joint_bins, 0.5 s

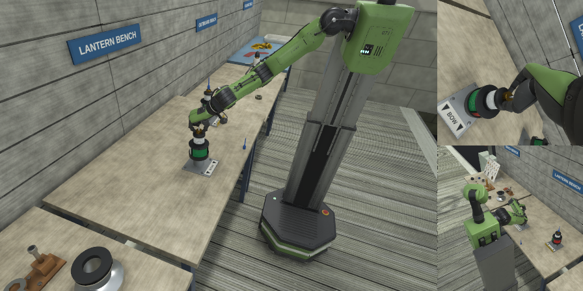R joints 16 44 71 -89 53, 416 -605 203, -34 -11 -93, 29 -96 0, 14, tips 15 26 125, 15 66 125, 6 44 74, -10 40 66. Torso joints 933. Base. Camera 1239 -274 778, -77 -22 -59, -31 95 5

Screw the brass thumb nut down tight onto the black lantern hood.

128 128 128 128 128 0 133 165 107 136 94 106 128 128 124 128 128 124 128 128 128 128
